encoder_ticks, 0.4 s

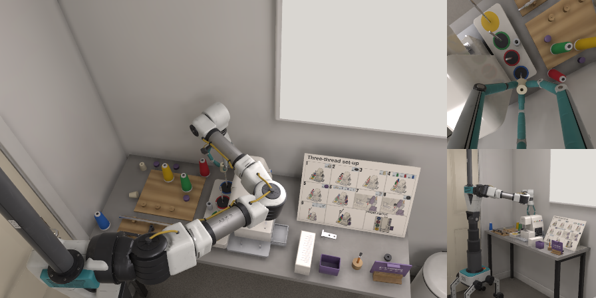R joints 70 57 -68 104 80 -97 25, 576 -335 966, 0 1 -100, 94 33 0, 19, tips 0 -15 199, 14 9 199, -14 8 199. Torso joints 402. Base. Camera -418 -512 2281, 63 11 -77, 6 -99 -9
2849,2694,1278,3228,2961,944,2328,19,0,-15,199,14,9,199,-14,8,199,402,0,0,2048

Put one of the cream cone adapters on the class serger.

2841,2694,1274,3225,2948,953,2325,4,0,-1,195,-2,-3,192,1,-2,192,402,0,0,2048
